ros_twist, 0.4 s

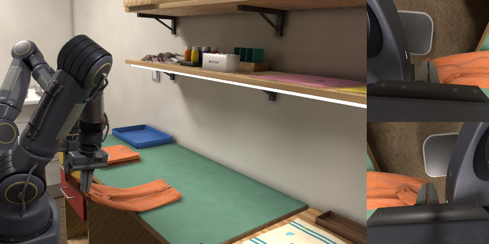R 261 -86 146, -10 9 -99, -99 -1 10, 4. L 260 83 146, -11 -9 -99, 99 -1 -11, 3. Base. Camera -74 -1041 615, 58 78 -24, 81 -59 4

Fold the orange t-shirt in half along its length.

right_twist: {linear: {x: -0.007, y: 0.000, z: 0.063}, angular: {x: -0.01, y: 0.06, z: -0.01}}
right_gripper: {position: 0.001}
left_twist: {linear: {x: -0.008, y: 0.000, z: 0.066}, angular: {x: 0.00, y: 0.02, z: 0.00}}
left_gripper: {position: 0.000}
cmd_vel: {linear: {x: 0.000, y: 0.000}, angular: {z: 0.000}}
